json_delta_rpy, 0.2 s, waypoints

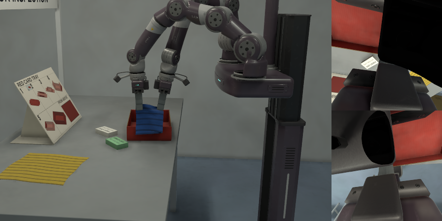R 390 -18 149, 18 0 -98, 2 -100 0, 2. L 482 -16 149, -6 0 -100, -2 100 0, 3. Base. Camera 392 1640 580, -1 -97 -26, -100 1 1

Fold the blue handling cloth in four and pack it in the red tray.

{"right": {"position": {"x": 0.0, "y": 2.0, "z": 0.0}, "rotation": {"roll": -0.4, "pitch": 0.3, "yaw": 0.0}, "grip": 0.04}, "left": {"position": {"x": 0.0, "y": 2.0, "z": 0.0}, "rotation": {"roll": -0.2, "pitch": 0.0, "yaw": 0.5}, "grip": 0.05}, "base": {"forward": 0.1, "left": 1.2, "turn_left": 0.0}}
